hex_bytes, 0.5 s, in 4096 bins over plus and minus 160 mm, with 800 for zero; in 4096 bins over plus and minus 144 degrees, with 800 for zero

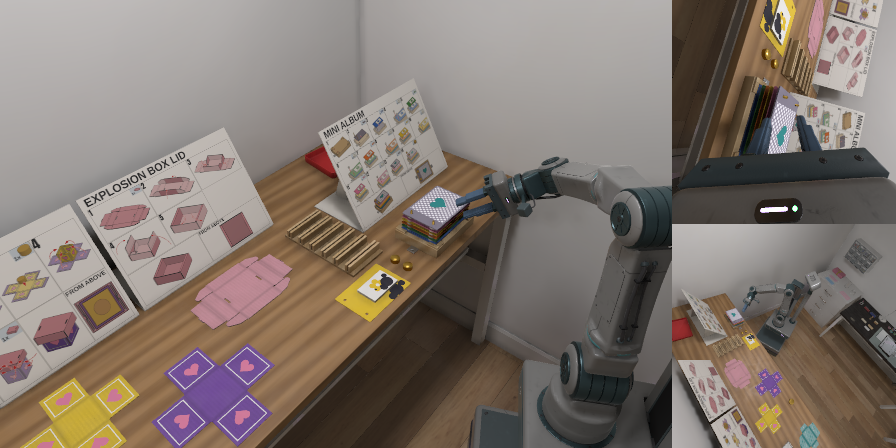R 284 794 1011, -84 51 17, -51 -86 1, 36. Base. Camera 924, -3 63 77, 100 5 0

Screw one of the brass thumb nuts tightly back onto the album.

A659ACAF298E89D686ACA800800800
